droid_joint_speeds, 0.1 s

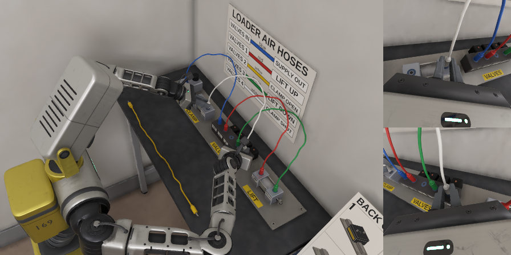R joints 81 36 -91 90 -139 31 48, 635 -63 946, 75 46 -48, 52 -85 0, 14. L joints 89 53 -101 89 -114 22 27, 644 223 946, 77 -37 -53, -43 -90 0, 14. Torso joints 369. Base. Camera 64 -690 1947, 33 60 -73, 87 -49 -1

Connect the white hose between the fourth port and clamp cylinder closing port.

[-0.05, -0.05, -0.03, -0.09, 0.05, -0.05, -0.04, 1.00, -0.03, -0.07, -0.06, -0.12, 0.12, -0.03, -0.14, 1.00, -0.001, 0.000, 0.000, 0.00]
